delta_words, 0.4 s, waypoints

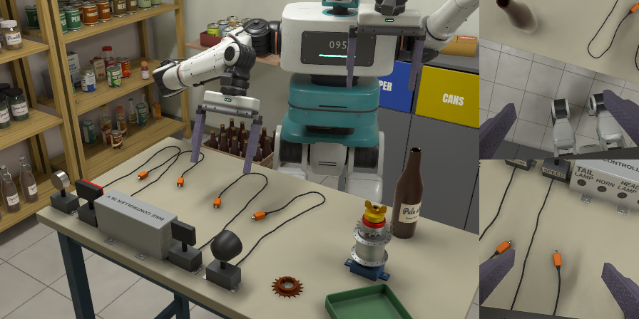R -53 627 1110, -19 89 -42, -91 0 40, 128. L 321 444 1156, 0 100 0, -99 0 16, 128. Base. Camera 735, -1 49 87, 100 1 0

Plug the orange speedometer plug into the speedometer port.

R left 2 down 9 near 3 ccw 3 close 40 L right 0 B500500500
